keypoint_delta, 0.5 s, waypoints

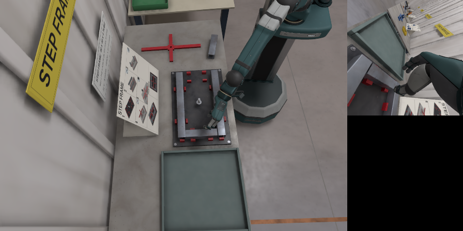R 96 1044 454, -47 88 -7, -22 -19 -96, 53, tips 15 13 124, 21 81 125, 4 81 126. Base. Camera 2040, -6 90 42, 100 7 0

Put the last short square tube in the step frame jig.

R510493562594524441542512480t500500500i500500500m500501500
